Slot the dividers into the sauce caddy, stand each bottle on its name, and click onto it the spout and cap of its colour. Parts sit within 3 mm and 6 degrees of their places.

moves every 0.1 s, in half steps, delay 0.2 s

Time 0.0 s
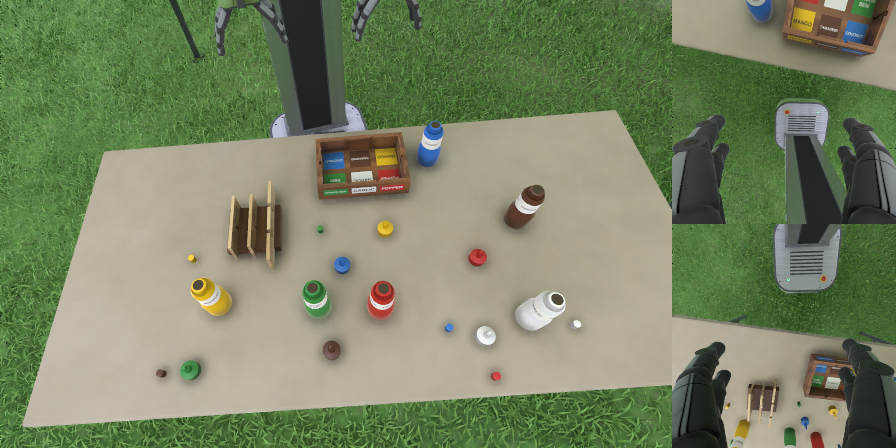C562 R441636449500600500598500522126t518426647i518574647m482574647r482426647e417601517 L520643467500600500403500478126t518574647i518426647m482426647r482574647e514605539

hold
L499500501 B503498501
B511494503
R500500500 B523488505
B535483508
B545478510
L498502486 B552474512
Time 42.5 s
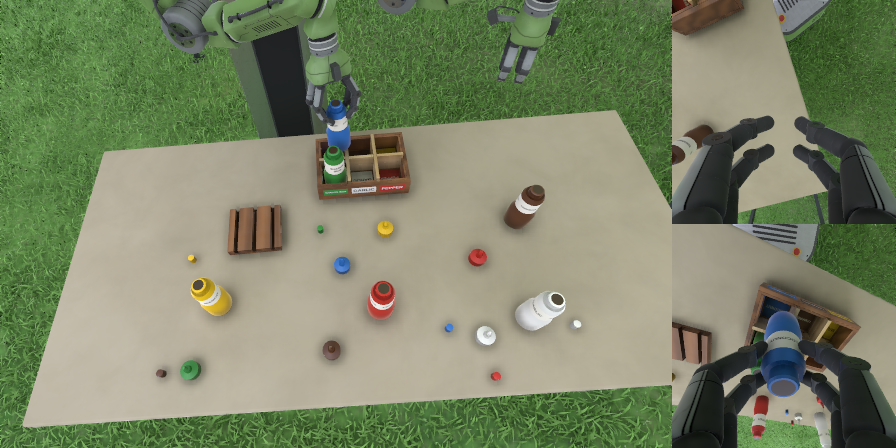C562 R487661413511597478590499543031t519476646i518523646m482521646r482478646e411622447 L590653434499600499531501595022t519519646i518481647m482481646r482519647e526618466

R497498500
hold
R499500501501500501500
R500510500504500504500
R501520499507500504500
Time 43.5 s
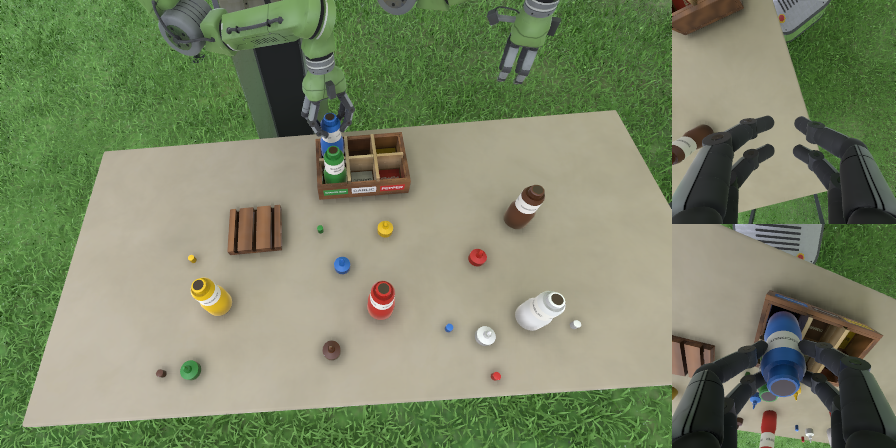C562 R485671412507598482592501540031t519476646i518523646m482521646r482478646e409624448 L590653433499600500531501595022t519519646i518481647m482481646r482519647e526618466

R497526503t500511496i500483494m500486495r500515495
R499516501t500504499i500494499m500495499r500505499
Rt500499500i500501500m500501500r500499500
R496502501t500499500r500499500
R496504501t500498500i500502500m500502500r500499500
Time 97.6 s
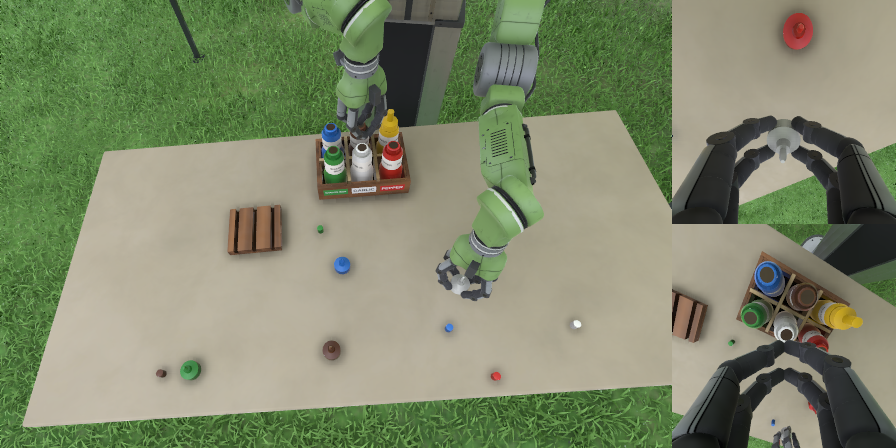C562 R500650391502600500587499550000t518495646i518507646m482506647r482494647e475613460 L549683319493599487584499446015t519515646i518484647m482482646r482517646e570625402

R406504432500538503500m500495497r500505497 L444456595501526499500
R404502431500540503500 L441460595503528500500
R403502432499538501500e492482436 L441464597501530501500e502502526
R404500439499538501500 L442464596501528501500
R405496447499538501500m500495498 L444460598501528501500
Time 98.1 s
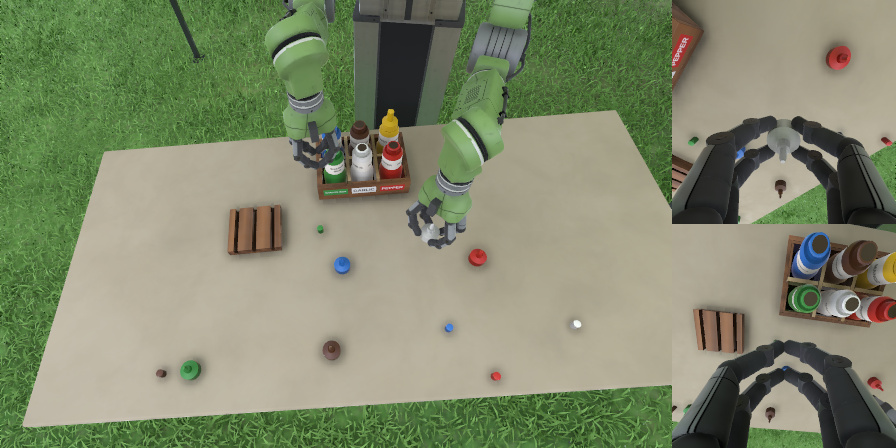C562 R476652373502600500598498518000t518494646i518507646m482506647r482494647e479613446 L535672343491599489570499428015t519515646i518484647m482482646r482517646e570627419

R405488464497538503500 L442462599503528500500
R404480481497536503500 L441466597503528500500
R404472497500538503500t500502498r500504498 L439472599501528501500
R401464509501540501500i500497498m500496498 L439478602501530501500
R401460514500540500500t500502499 L441488600501530501500
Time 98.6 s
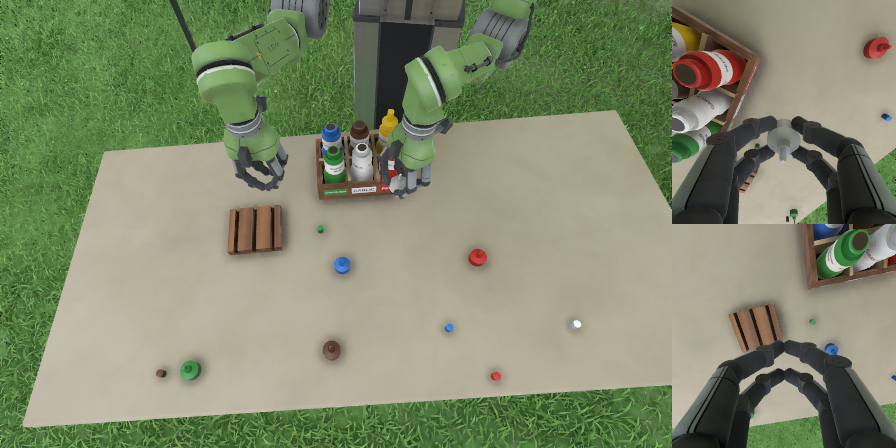C562 R452650362502600499599498485000t518494646i518507646m482506646r482494646e473609433 L520662368489599492550499413015t519515646i518484647m482482646r482517646e573627428

R406462517499538501500 L444498595503528500500
R420468515500532503500i500497499 L454508579503524500500
R440476513501524501500 L466512560501518501500
R469486508 L482510533501510501500
R490494504 L494504514t500497499i500507498m500506498r500494498
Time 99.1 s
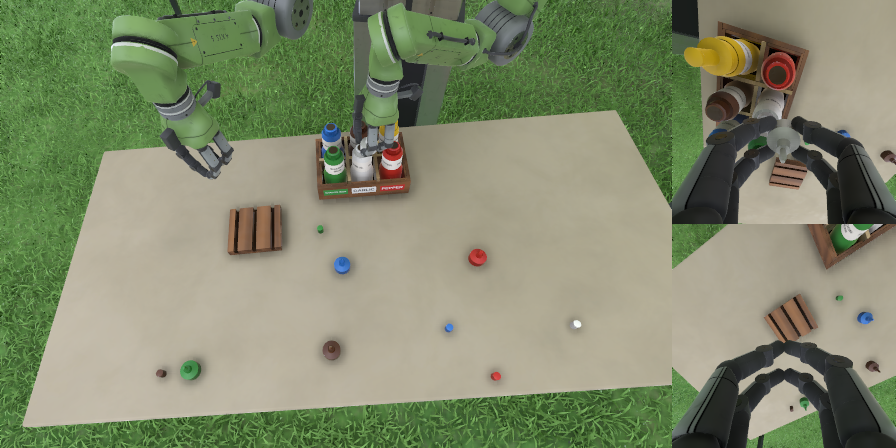C562 R427641365501600499588498453000t518494646i518507646m482506646r482494646e465604427 L506660391488599496528499404015t519515646i518484647m482482646r482517646e575627431

hold
R504498502499500501500i500496499
Rr500504498
R503498503
L501502501
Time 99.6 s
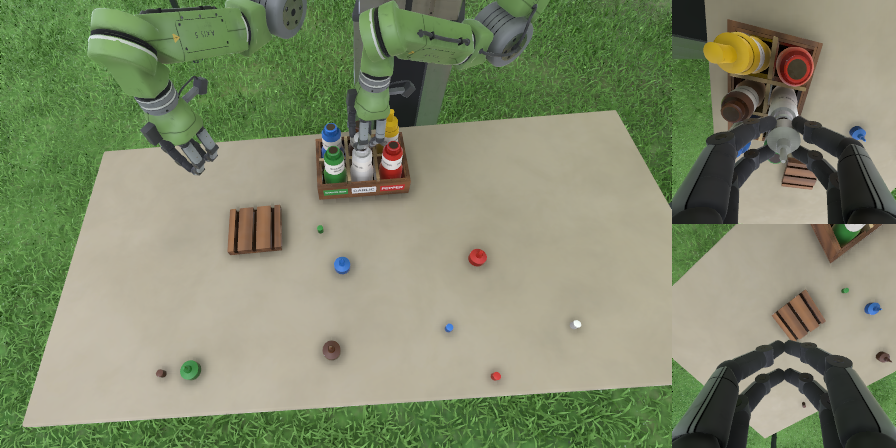C562 R423640365501600499586499449000t518494646i518507646m482506646r482494646e463602426 L503662395487599497524500403016t519516646i518484647m482482646r482517646e575627431

L500510503501500499500
L501518504
L501522504503500497500
Rm500497498 L503524503
Rr500503498 L501522501
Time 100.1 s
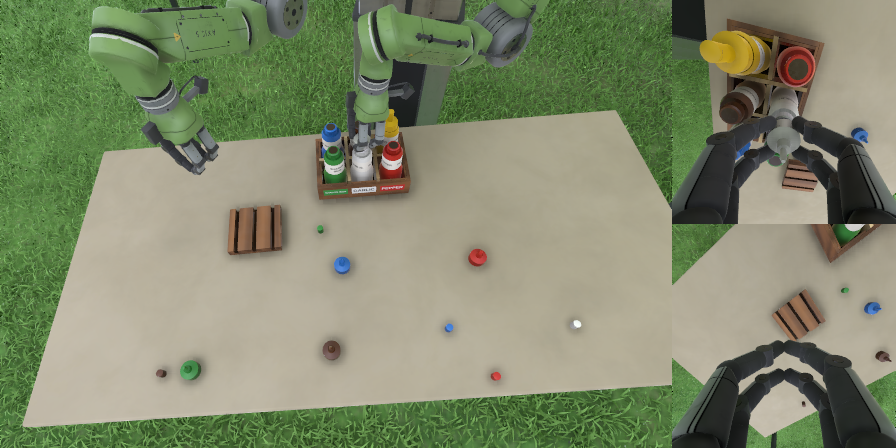C562 R423640365501600499586499449000t518494646i518507646m482506646r482494646e463602426 L503664396488599497524500403016t519516646i518484647m482482646r482517646e575628431

L503522503i500506498m500504499r500495499
L501514501t500499500i500502500m500501500r500498500
L501508501t500501500i500499500m500499500r500501500
Lt500501500m500499500r500501500
Lt500502500i500498500m500498500r500502500
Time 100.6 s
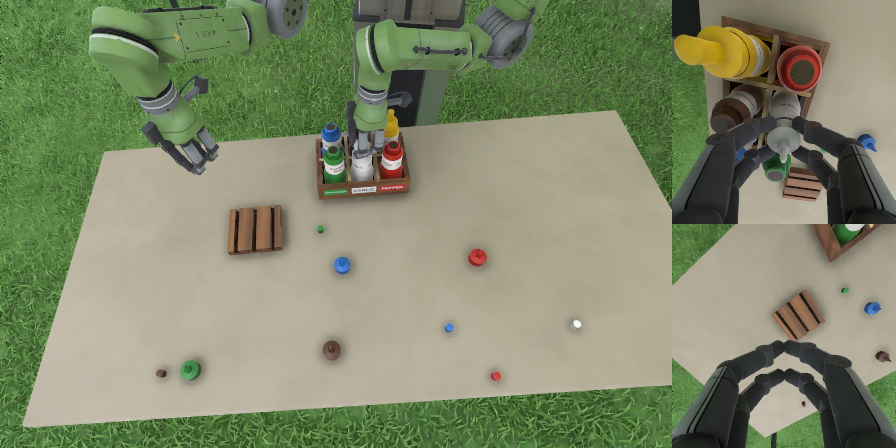C562 R423640365501600499586499449000t518494646i518507646m482506646r482493645e463602426 L503669396489599498524501403016t519516646i518484647m482482646r482518646e576629431

L503500500t500503500i500497500m500497500r500502500
L503496500t500506500i500493500m500495500r500505500
L501486501m500495500r500505500
L500476503t499497500i500503499m500502500r500497500
L497472503i500506500m500504500
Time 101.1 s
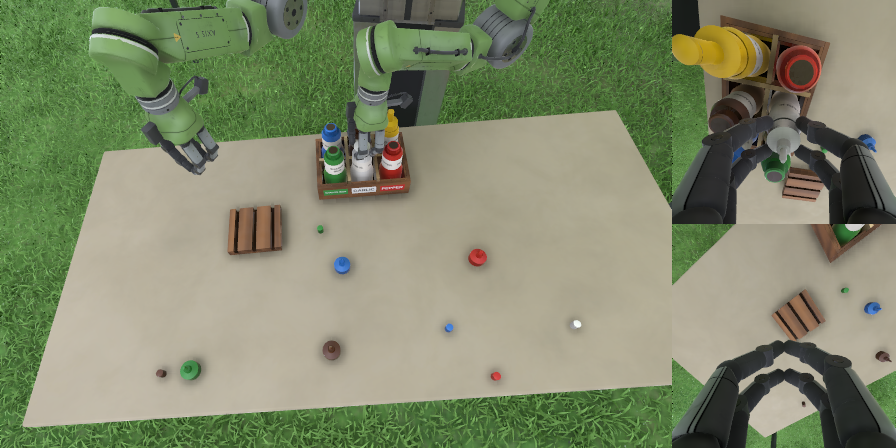C562 R423640365501600499586499449000t518494646i518507646m482506646r482493645e463602426 L503669396489599498524501403026t519521647i518479647m482478646r482521646e576629431

L492474500i500505500r500495500
L482484495i500503500m500504500r500496500
L475492494t500498499i500504499m500503499r500497499
L482500498t500494498i500509497m500508498r500492497
L493504501t501500500i500501500m500500501r500499500
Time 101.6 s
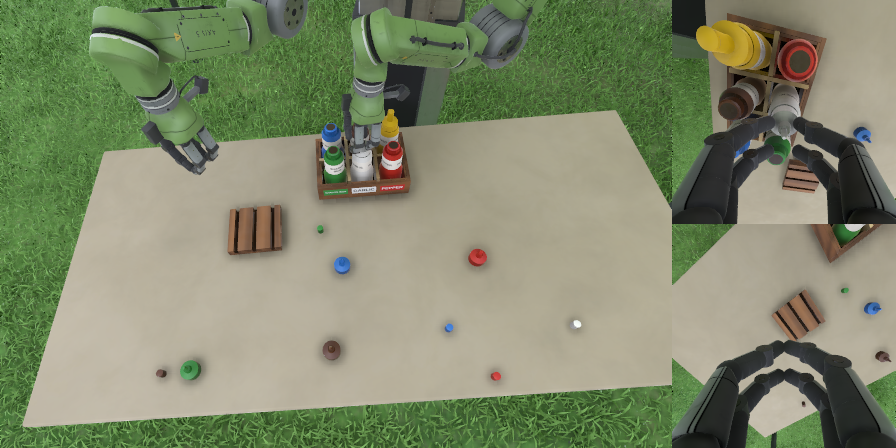C562 R423640365501600499586499449000t518494646i518507646m482506646r482493645e463602426 L500663395488599498524501403018t518517647i518483647m482481646r482517647e573627430

L501514501t500498500i500504499m500504499r500496499
L504522502t500503501i500496501m500498501r500503501
L504528502t500502501i500496501r500503501
L504540502i500496502
L504540502m500500501r500501500
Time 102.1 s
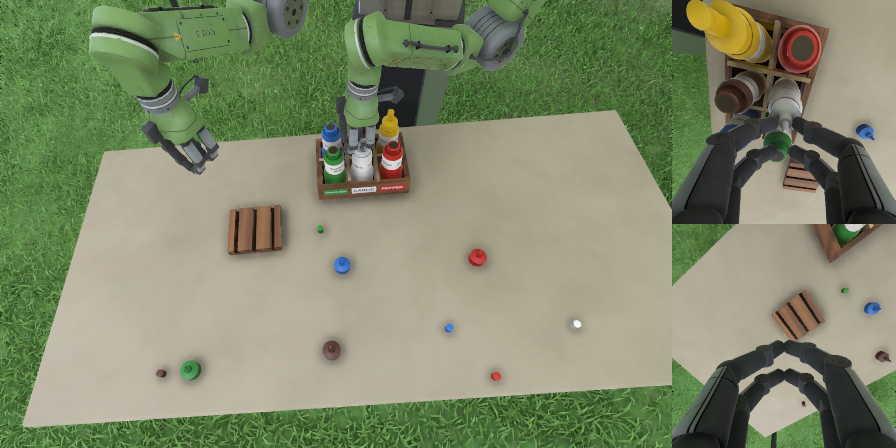C562 R423639366501600499586499449000t518494646i518507646m482506646r482493645e463602426 L498665395488599498524501403013t518515646i518486645m482485646r482514645e571628429

L504534502t500500501i500499502m500503499r500497499
L504514502t500501501i500498502m500501499r500498499
L504492502t500503502i500496503m500498500r500502501
L504468502t500504502i500495503m500495501r500505501
L503444500t500504501i500495502m500495501
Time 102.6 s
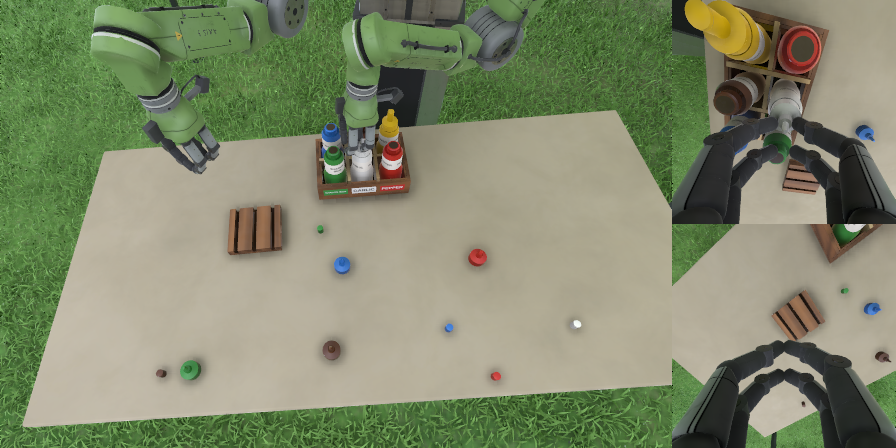C562 R423640366501600499586499449000t518494646i518507646m482506646r482493645e463603426 L498665395490599498524500403014t519516645i518485644m482486645r482514645e570628428

L506428503t500502500r500504500
L504418504i500499500r500502500
L503416503
L501420501
L500430500
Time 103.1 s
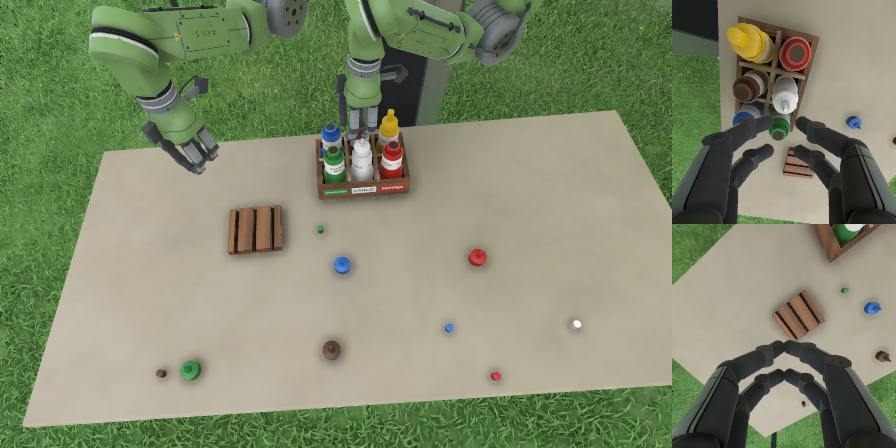C562 R423639366501600499586499449000t518494646i518507646m482506646r482493645e463602426 L499649395488599498524501403024t519520647i518480647m482480647r482520646e568623427

L501444501
Re500502500 L501468501e504458502
hold
L501498501
hold
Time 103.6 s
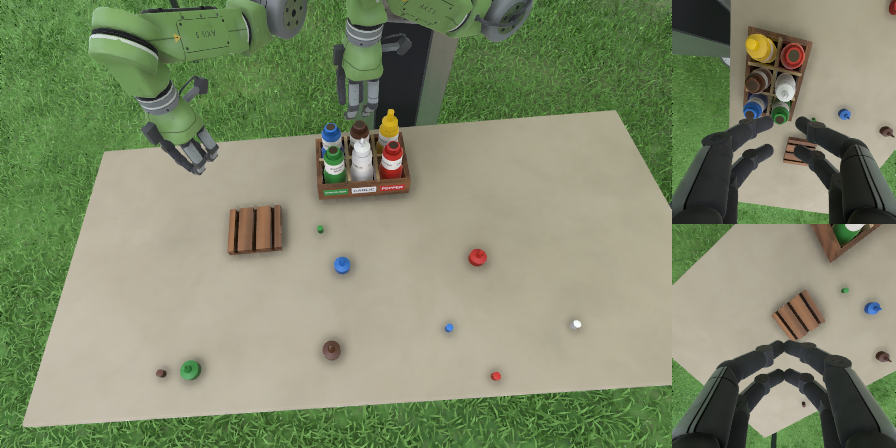C562 R423640365501600499586499449000t518494646i518507646m482506646r482493645e463602426 L499636395489599498524501403023t519520647i518480647m482480647r482520646e567609427

R501500501e500500497 L501500501e497502500
R501508501e500508497 L501510501e497512500
R501524501e500522500 L501524501e500524500
R501540501e500538500 L503540503e501538501
R501546501e500544500 L503546503e501544501
R504542502e500544500 L503544503e500544500
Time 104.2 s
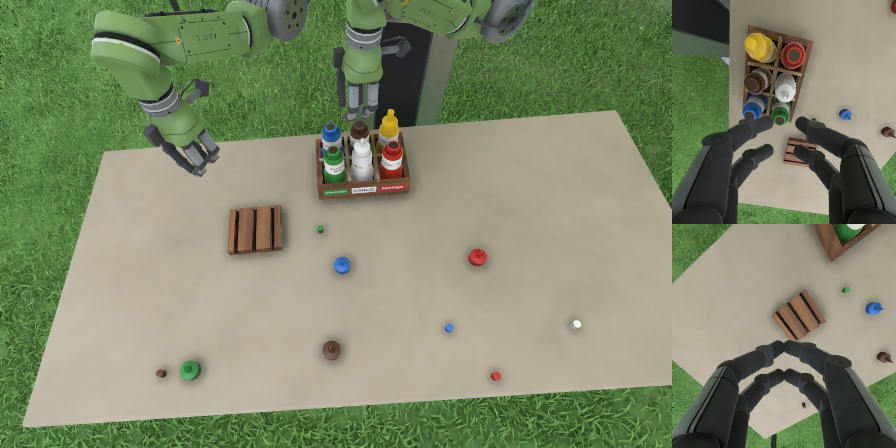C562 R423642365501600499586499449000t518494646i518507646m482506646r482493645e463605426 L499638395489599498524501403023t519520647i518480647m482480647r482520646e567611427

R503538503e500542500 L501540501e500542500
R501538501e499542499 L501540501e499542499
R501534501e499536499 L501534501e497538500
R501518501e499524496 L501518501e497522500
Rr500504499e499508499
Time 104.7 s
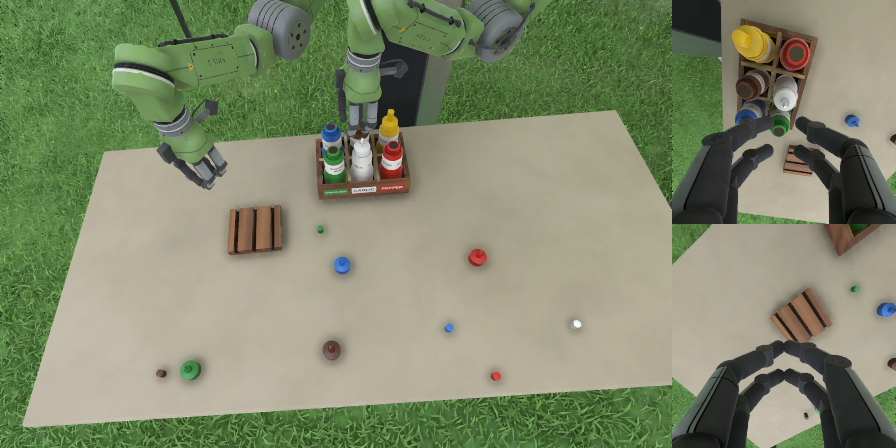C562 R423653365501600499586499449000t518494646i518507646m482506646r482493645e463616426 L499650395489599498524501403023t519520647i518480647m482480647r482520646e567622427

L504500502
Re500500497 Le500502500
hold
L503500500
L517502486500494500500
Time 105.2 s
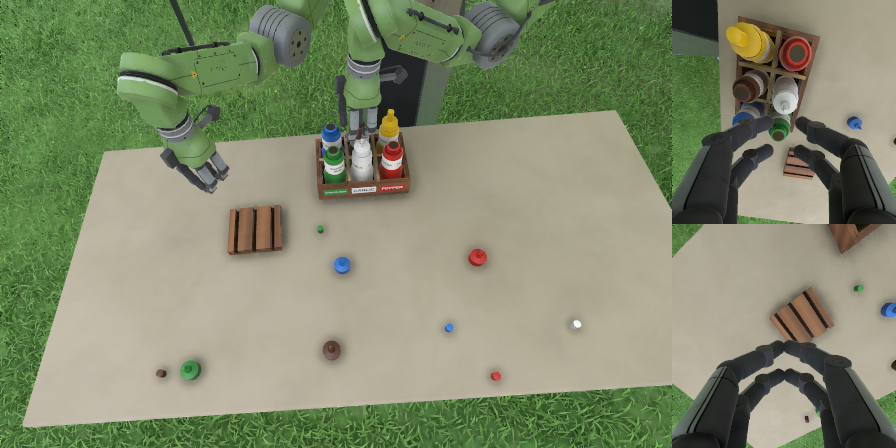C562 R423656365501600499586499449000t518494646i518507646m482506646r482494646e463619426 L499652395488599498524501403023t519520647i518480647m482480647r482520646e567625427

L536506468500486500500
L558512448500476500500
R506498500 L571514433500468500500
R526504498500496500500t500499499i500500499m500501499r500499499 L578514423499466499500
R553512491499492501500t500489500i500510500m500511501r500488501 L580516421499466499500
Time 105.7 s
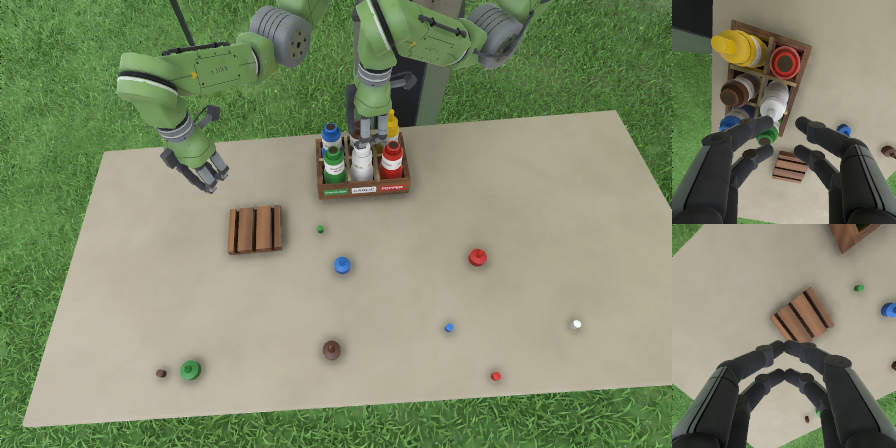C562 R422656365501600499586498449000t518494646i518507646m482507646r482494646e463619426 L505654388489599498533502406023t519520647i518480647m482480647r482520646e570626428

R581520487499486501500t500482500i500517500m500520501r500480501 L580516421499466499500
R602526483499482501500t500483501i500517501m500519501r500481501 L580518421499464499500
R612528482499480501500m500512500 L581518420499464499500
R615528479496478501500r500495500 L581516420497466500500
R615528479497478500500t500499500m500501500r500499500 L580516421497466500500
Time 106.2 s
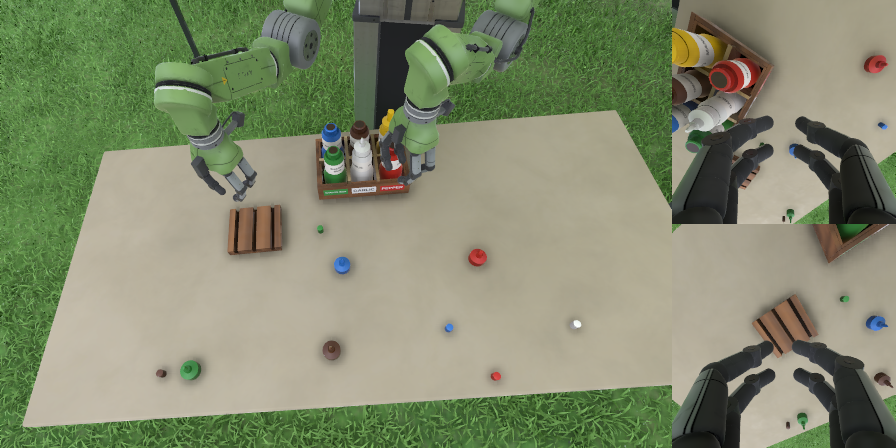C562 R437660363500600498590499457025t518478646i518520646m482522647r482478647e469623429 L525658368490599495560502420023t519520647i518480647m482480647r482520646e573629427

R614530480497478500500r500501500 L580518421499466499500
R614528480497478500500m500499500 L580518421497466497500
R615528482496478498500 L580518424497466497500
R615526482496480498500 L582516433499466499500
R615524482496480498500t500501500m500499500r500501500 L584512443499468499500
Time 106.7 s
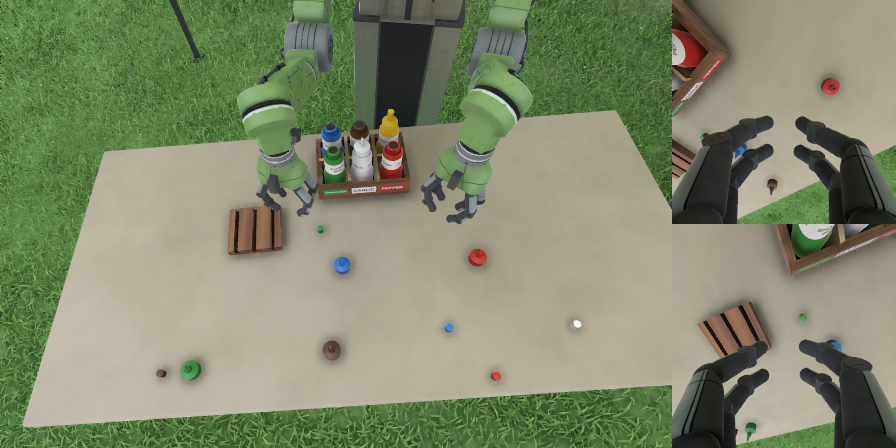C562 R467667357499600496597500475034t518475647i518525647m482526646r482474647e476630431 L546663347492599492581502441023t519520647i518480647m482480647r482520646e572632420

R615524482497478500500 L590506459499468499500
R615524482497478500500 L594498474499468499500
R615520482496478498500 L602492489499468499500
R614518480496480498500 L608488497499468499500
R614518480496480498500 L612484504499466499500
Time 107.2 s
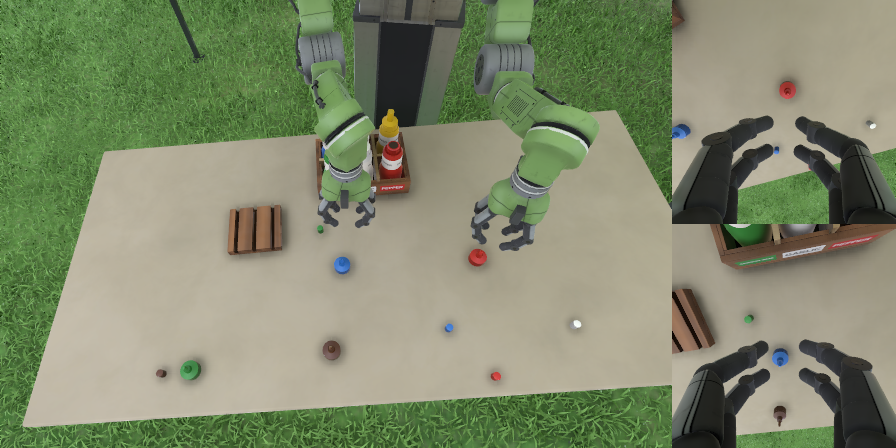C562 R497674352499600494600501494033t518476647i518525647m482525646r482475646e483635428 L568665334495599490594501467023t519520647i518480647m482480647r482520646e575633412

R614518480497480497500 L610482509500466497500
R617516480497480497500 L610478511500466497500
R615516479496480498500 L607474514500466497500
R615516479494480497500 L608470518499466499500
R614518480494480497500 L607470520500466500500
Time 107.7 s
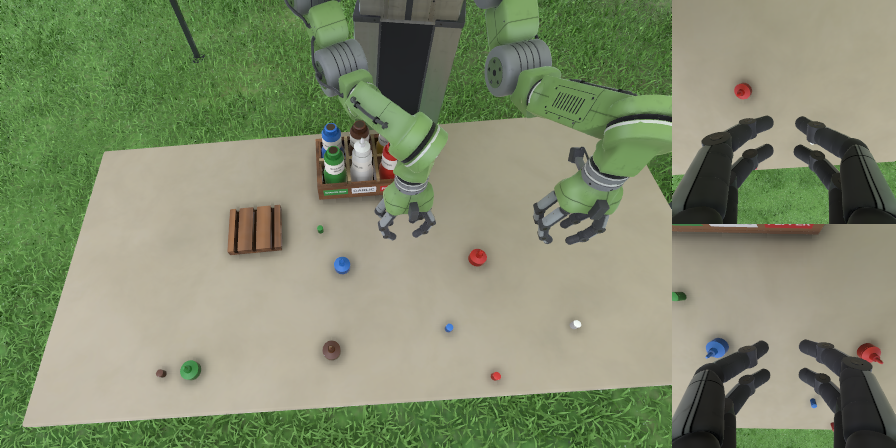C562 R526679346500600492599501512033t518476647i518525647m482525646r482475646e493634419 L597662335499599489600501496023t519520647i518480647m482480647r482520646e581631410

R612518482497480497500 L606470521501466499500
R609518484497480497500 L600472521500468497500
R594520485496482496500 L584476519500472497500
R574524488494484497500e526488487 L563480514500478497500e518448502
R548532490497488497500 L537488509501488499500
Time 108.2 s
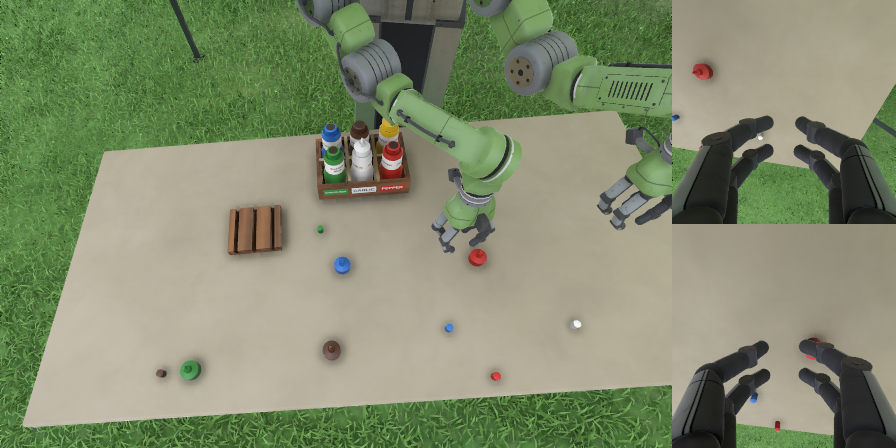C562 R556685341502599489596501529033t518476647i518525647m482525646r482475646e509628410 L625655339502599489597501526023t519520647i518480647m482480647r482520646e589626407

R527536491499490499500 L511492506
R510528493499494499500
R500512494 L496498501499500499500
R497500497
hold
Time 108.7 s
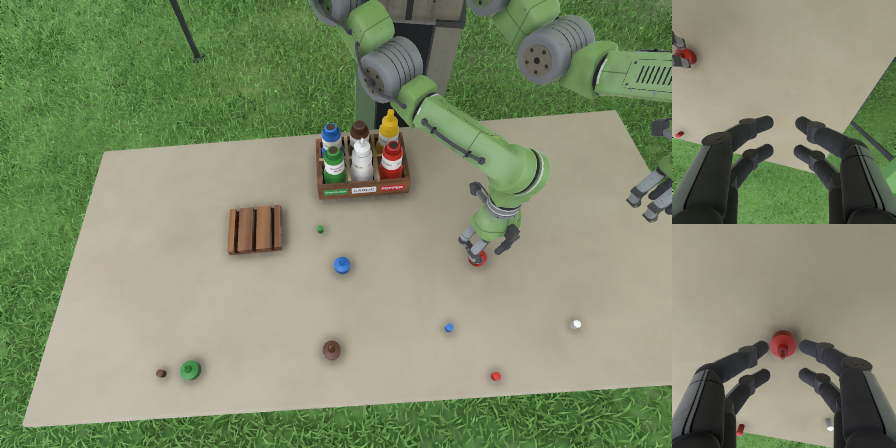C562 R569693339504599488592501539033t518476647i518525647m482525646r482475646e516625405 L634652341504599489593500536023t519520647i518480647m482480647r482520646e592619407

hold
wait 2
R496496501
hold
L497498503
hold
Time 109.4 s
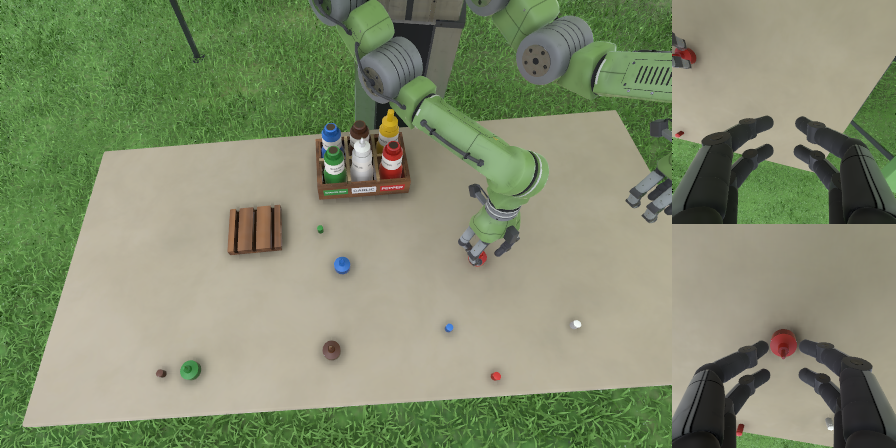C562 R569693338505599488592500539033t518476647i518525647m482525646r482475646e516625405 L634652341504599489593500536023t519520647i518480647m482480647r482520646e592619407

hold
R498514504
R498528504499500499500
R497536506
R497532503t500503500i500497500m500498500r500503500
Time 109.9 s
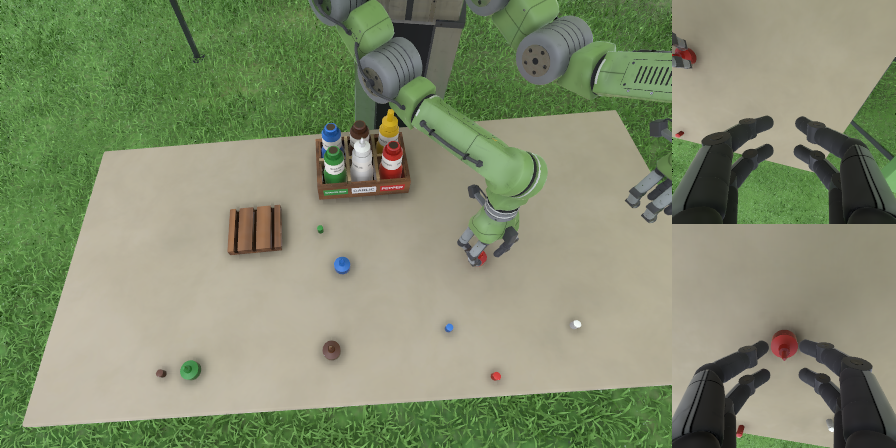C562 R569695339505599488592500539033t518476647i518525647m482525646r482475646e516625405 L634652341504599489593500536023t519520647i518480647m482480647r482520646e592619407

R497524503t500505500i500495500m500496500r500505500
R499514501t500505500i500495500
R500508503t500505500i500495500m500496500r500505500
R500504503t500505500i500495500m500496500r500505500
R497502503t500505500i500495500m500496500r500505500
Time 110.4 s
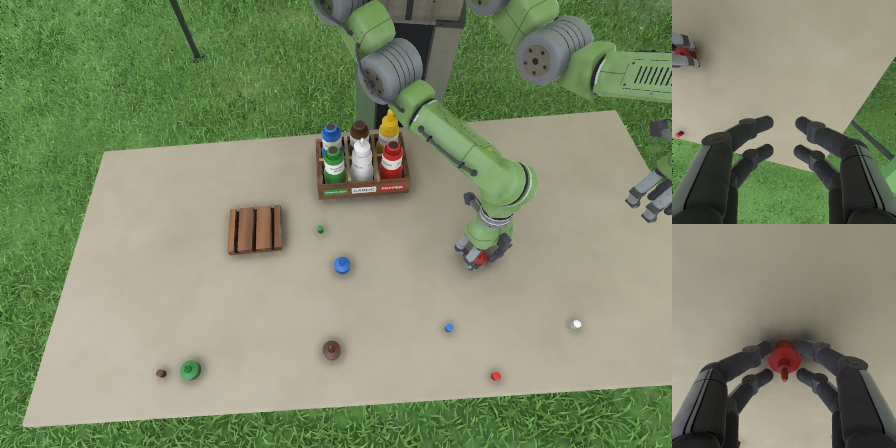C562 R569702339505599487592500539024t518481647i518521647m482522646r482479646e516625405 L634652341504599489593500536023t519520647i518480647m482480647r482520646e592619407

R497502503t500505500i500495500m500496500r500505500
Rt500502499i500496499m500497499r500503499
R498504504t500505497i500491496m500492497r500508496
Rt500506497i500489496m500490497r500510496
R497504503i500490496m500491497
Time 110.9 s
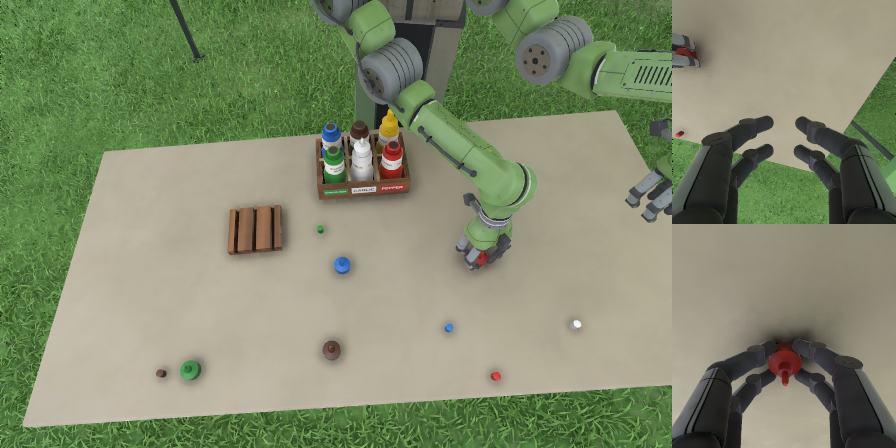C562 R569702339506599487592500539017t518484647i518518647m482519646r482483647e516625405 L634652341504599489593500536023t519520647i518480647m482480647r482520646e592619407

R497502503i500491497r500509497
R497498503
R494482508
R488462514500502500500
R477444528500506500500
R463436546500510500500 L494500500
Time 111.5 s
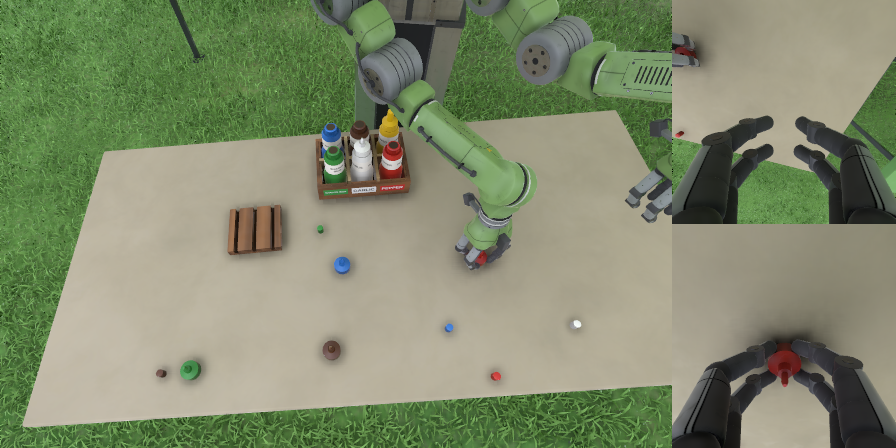C562 R568701339505599487592500539015t519485646i518516646m482518646r482483646e516626406 L634652341504599489593500536023t519520647i518480647m482480647r482520646e592619407

R450434564500510500500 L481508485499502499500
R442436572500512500500 L463518466496506498500
R437440576501512501500 L445530448492512497500
R436444578501514501500 L432538435492514497500
R437448579501514501500 L427544429490514498500
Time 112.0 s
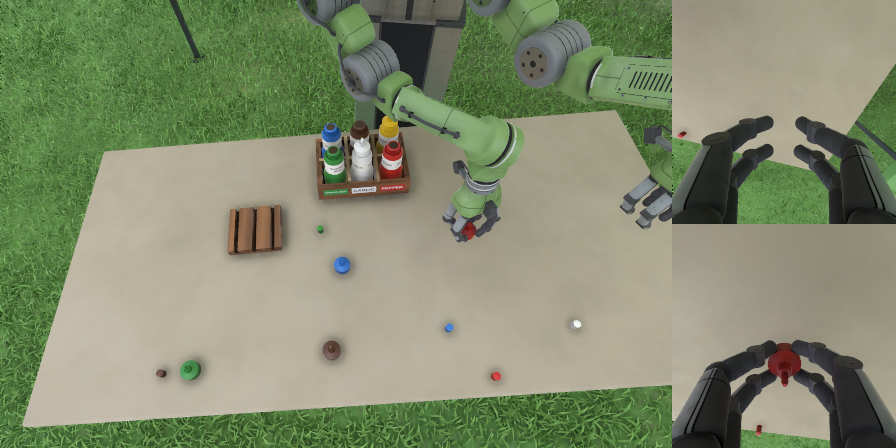C562 R559686351505599486595499532015t519485646i518516646m482518646r482483646e505635418 L630654337504599488594500534023t519520647i518480647m482480647r482520646e591621406

R436448580501514501500 L426544427490516498500
R437446579501512501500 L424542426489516497500
R437442579501512501500 L424542426487516498500
R437444579503514503500 L426542427487514498500
R437448579503514503500 L426544427489514500500
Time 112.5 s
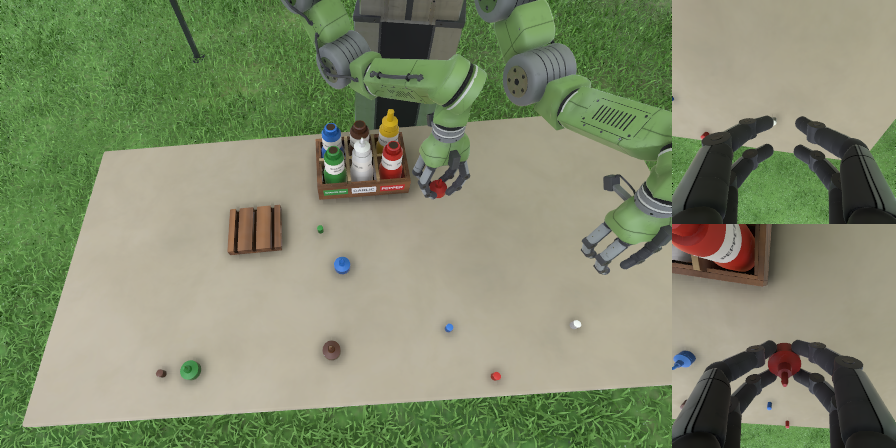C562 R542672371504599485598499521015t519485646i518516646m482518646r482483646e492639434 L613666319505598481598499521023t519520647i518480647m482480647r482520646e586628400

R437462579501514501500 L426542427489516500500
R439476575501512501500 L426542427489516500500
R447492564501510501500 L424542426487516498500
R459504550501508501500e449462554 L426544424489514500500e486502480
R477508531 L427544426487516501500
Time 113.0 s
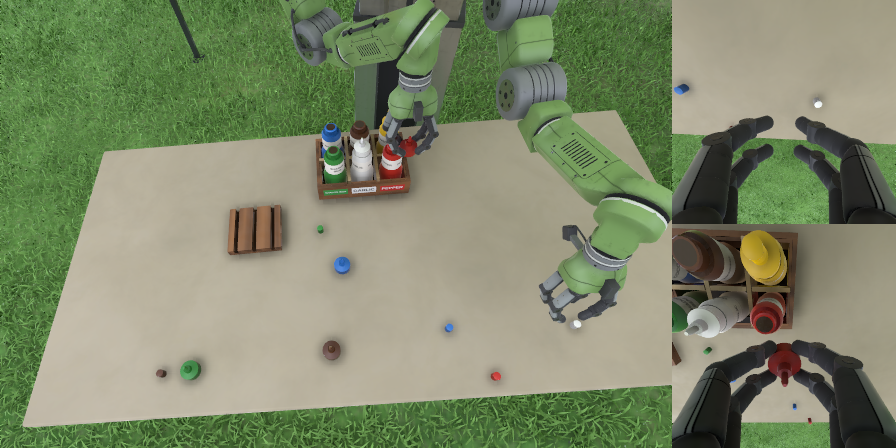C562 R527661390502599485600499510015t519485646i518516646m482518646r482483646e479635450 L594677299502596472600500508023t519520647i518480647m482480647r482520646e581630392

L427542426487516501500
L428542427489514500500
L433538429490514501500
L443532443490512501500
L457524458493510501500
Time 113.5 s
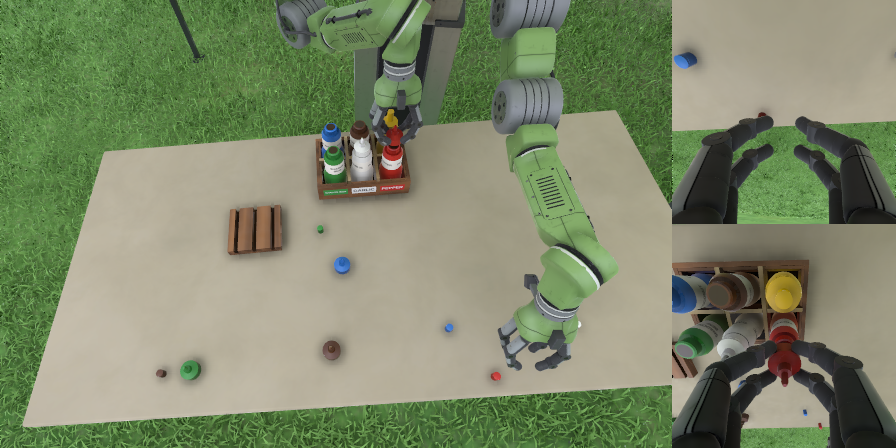C562 R521662397501599486600500506015t519485646i518516646m482518646r482483646e472630457 L575689279499593464600500495023t519520647i518480647m482480647r482520646e576627379

L478514480
hold
L500500503497500500500
hold
hold
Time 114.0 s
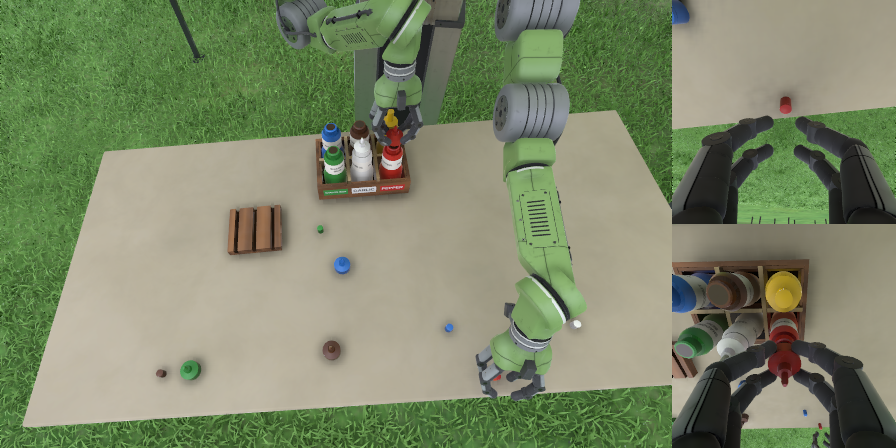C562 R521662397501599486600500506015t519485646i518516646m482518646r482483646e472630457 L566695270496592460599500488023t519520647i518480647m482480647r482520646e572620370

hold
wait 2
R501502501
hold
hold
R500498503
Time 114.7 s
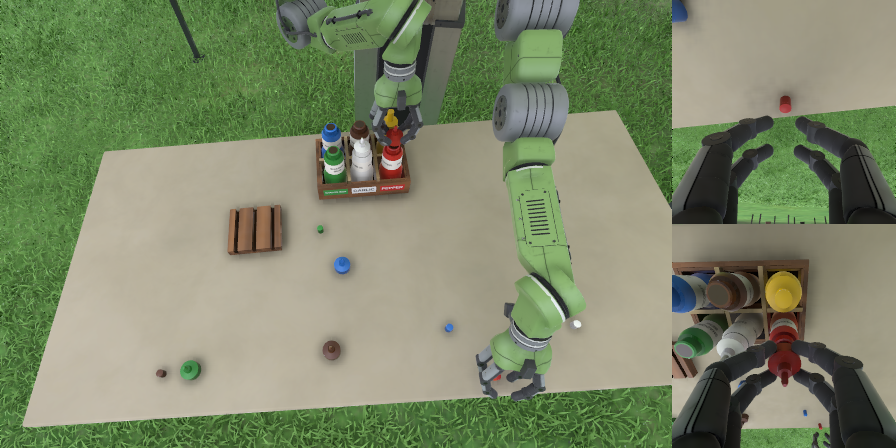C562 R521662397501599486600500506015t519485646i518516646m482518646r482483646e472630457 L566694270496591459599500488023t519520647i518480647m482480647r482520646e572621371

hold
R500504503 L501506504e501516501
R499512501503500500500 L501522507501500501500
R499520501 L501530510t500495500i500505500m500505500r500496500
R499520501 L501518504
R499522501 L501512504t500495500i500505500m500505500r500496500
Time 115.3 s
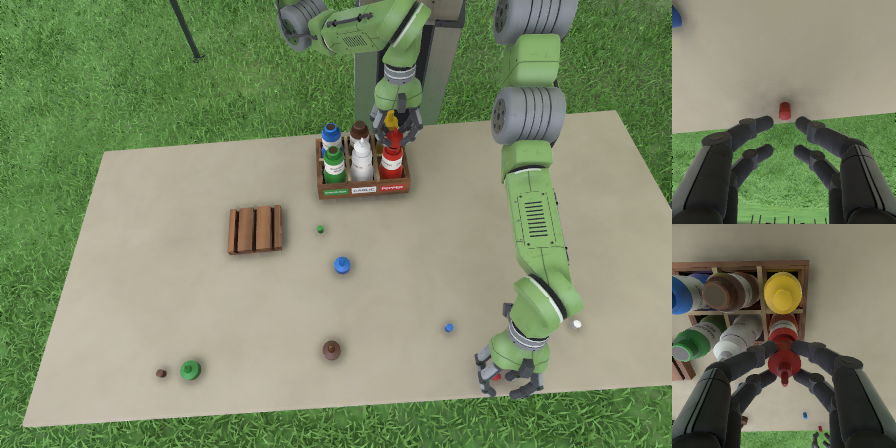C562 R521663397501599487600500506015t519485646i518516646m482518646r482483646e472632457 L566697270495592460599500488023t519520647i518480647m482480647r482520646e573623371

R500520503 L499506501t500495500i500505500m500505500r500495500
R500516503500500500500t500503499i500496499m500496499r500504499 Lt500495500i500505500m500505500
R500512503t500501500i500499500m500499500r500501500 L500502503t499500500i500501500m500505500r500495500
Rt500499500i500501500m500501500r500499500 L500502503t500501500m500505500r500495500
Rt500498500i500501500m500502500r500498500 L500502503m500505500r500495500
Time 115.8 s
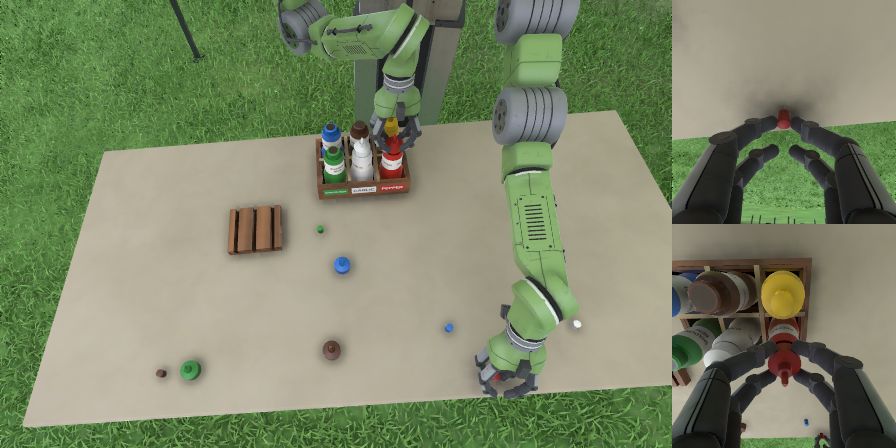C562 R521669397501599487600500506016t519485646i518517646m482518646r482483646e472635457 L566700270495591460599500488012t519513647i518485648m482488647r482514646e573623370

R500498503t500498500i500502500m500502500r500498500 L500502503m500505500r500495500
Rt500497500i500503500m500503500r500497500 Lm500505500r500495500
R499492501t500494500i500506500m500505500r500495500 Lr500495500
R499480501i500504500 Lt500495499i500506498m500505498r500496498
R500472500t500503500i500496500m500496500r500504500 L499488501t500492497i500511496m500509495r500491495
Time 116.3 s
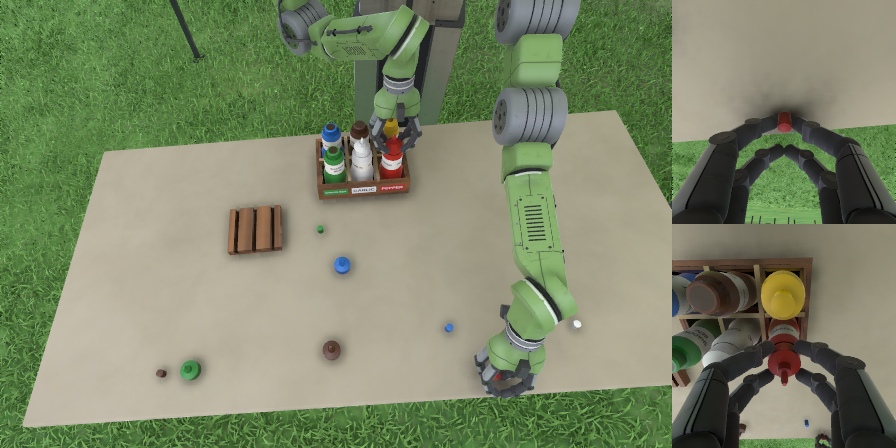C562 R521669397501599487600500506022t519481646i518520647m482521646r482480646e471635457 L566701271495592460599500488013t518515647i518486647m482494647r482508647e573623370

R502472496t500504500i500495500m500496500r500504500 L499474501t500492497i500511496m500510495
R500480486i500495500e512480489 L499466501t500492497i500512496m500510495r500490496e500504503
R502490476t500502500i500497500m500496500r500503500e515484486 L500466503e500504503
R502496476t500502499i500496498m500497499r500504499 L501472501
R502500487t500506498i500491497m500492498r500509497
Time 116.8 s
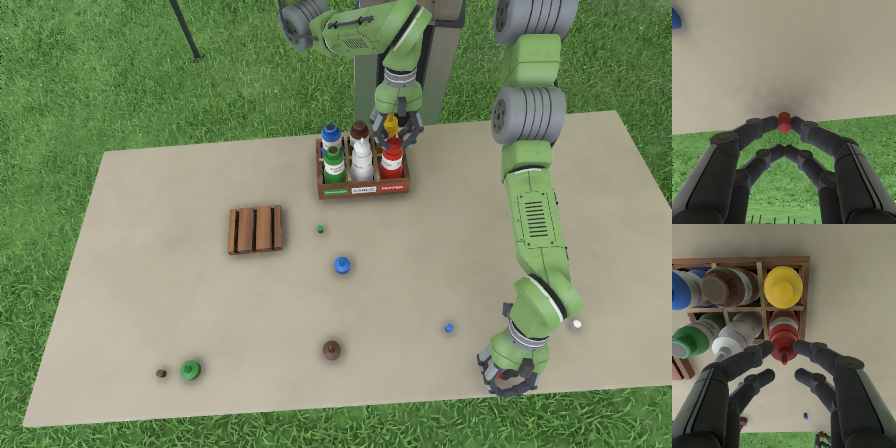C562 R521663395501599488600500506020t519482646i518518647m482520646r482481646e473631456 L566696271495591460599500488009t518513647i518487647m482495646r482506646e573623371

R499508499t500499500i500499500m500501500r500499500 L500496503
R500518503t500502500i500497500m500497500r500503500
R500526503t500504499i500494498m500494498r500506498
R497532503
R496538504i500493498m500494498
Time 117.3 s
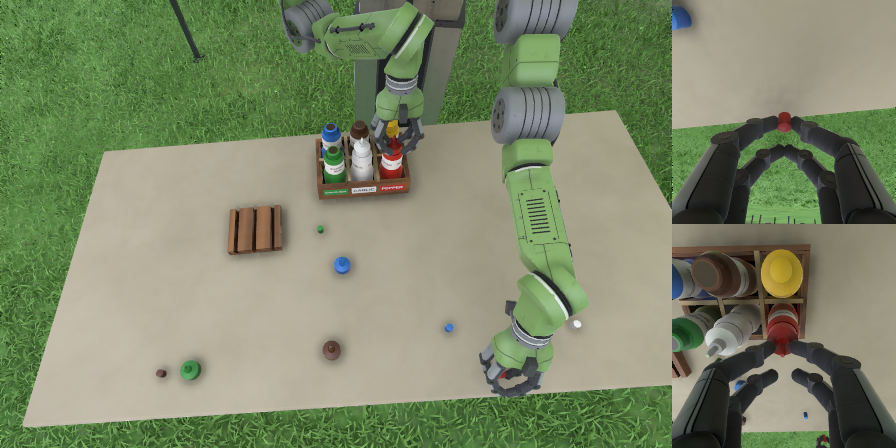C562 R522665392501599487600499506013t519484646i518513645m482516646r482485646e475631454 L566694271495591460599500488009t518513647i518487647m482495646r482506646e573624372

Ri500493499
R496522504i500494499m500499500r500500501
R496500504t500502501i500499501m500505502r500495502
R497476503t500498501i500505502m500509503r500489503
R497450503t500496501i500507502m500511503r500489503
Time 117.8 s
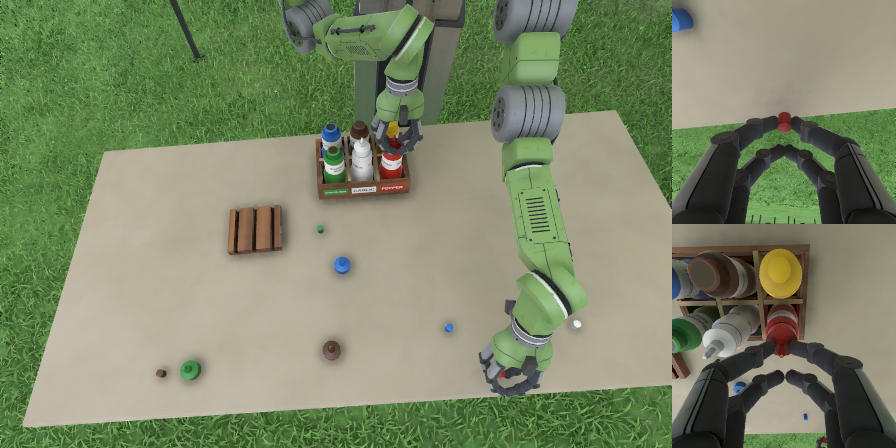C562 R522665392501599488600500506013t519484645i518513644m482509643r482492643e475632454 L566694271495591460599500488009t518513647i518487647m482495646r482506646e573623372

R498436504t500495501i500507502
R500440506i500504501m500504501
R500456503r500498500
R500476500
hold
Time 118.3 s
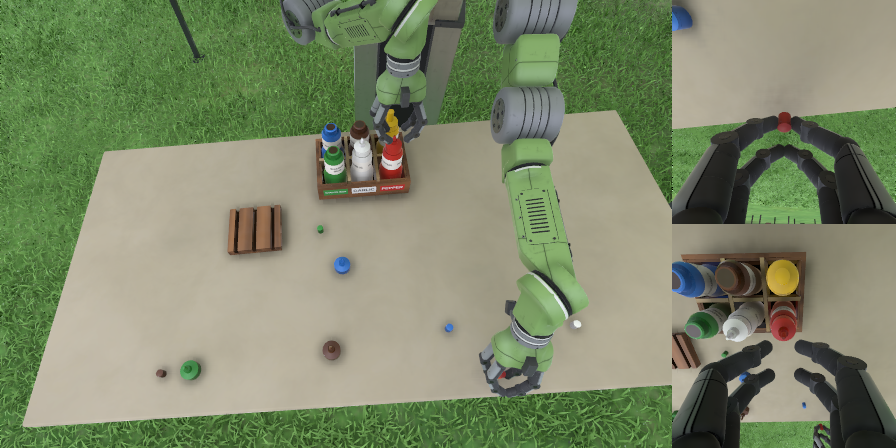C562 R522653392501599487600500506024t519480647i518520646m482520647r482481647e476625453 L566694271495591460599500488009t518513647i518487647m482495646r482506646e573624372

hold
hold
B500498503
B498493510
B496486522
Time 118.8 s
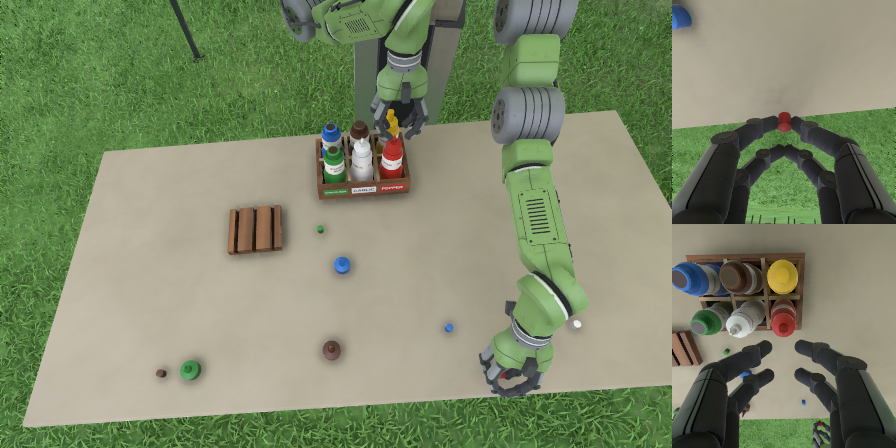C562 R522652392501599487600500506024t519480647i518520646m482520647r482480646e476623453 L566694271495592460599500488009t518513647i518487647m482495646r482506646e573624372

B494478535
B493471547
B491464556
B490459565
B490454572
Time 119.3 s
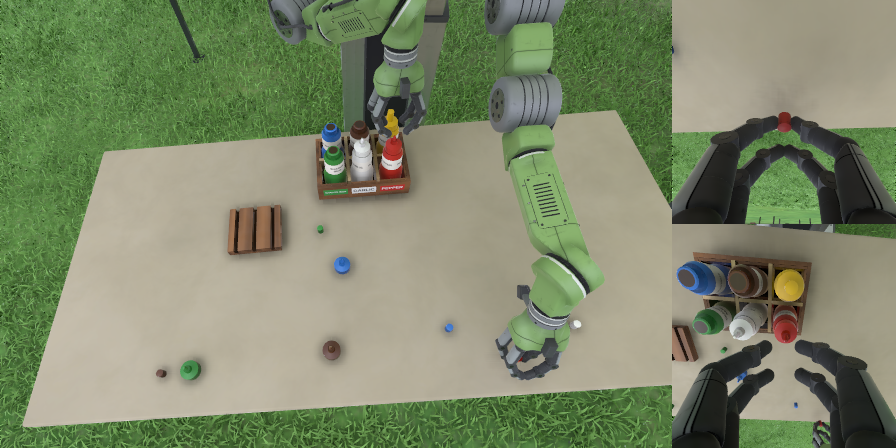C562 R520652396502599488598500517024t519480647i518520646m482520647r482480646e469623451 L578694280499592460600500500009t518513647i518487647m482495646r482506646e573624380

B490451577
B489448580
B489448582
B489448582
B490450580
